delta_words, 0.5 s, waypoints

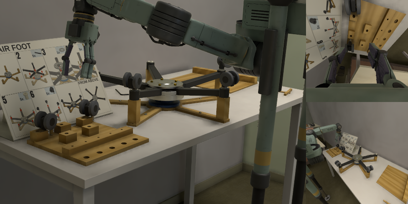R -223 313 1467, -12 96 -25, 89 -1 -45, 64. Base. Camera 513, 1 26 96, 100 -3 0

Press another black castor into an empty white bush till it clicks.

R left 70 down 60 near 56 tipaway 1 cw 1 B500500500
